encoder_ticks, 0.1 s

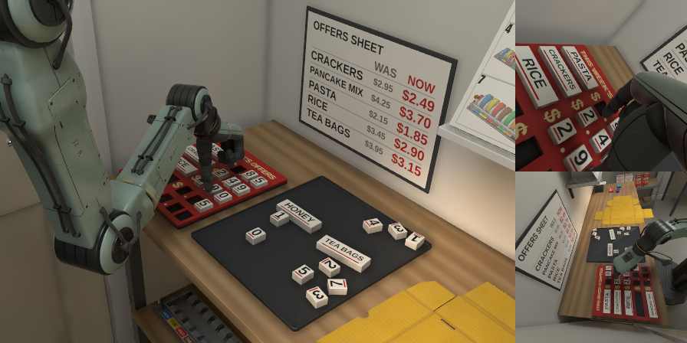R joints -48 6 105 -6 -73 2, 443 394 57, 6 -5 -100, 71 70 1, 59, tips 20 3 149, 19 110 150, 8 52 89, -13 48 79. Torso joints 738. Camera 100 -685 775, 32 78 -53, 93 -36 2
1500,2114,3241,1978,1213,2068,59,20,3,149,19,110,150,8,52,89,-13,48,79,738

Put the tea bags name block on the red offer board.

1601,2094,3264,2101,1215,1852,73,20,-8,148,19,120,150,8,52,89,-13,48,79,738
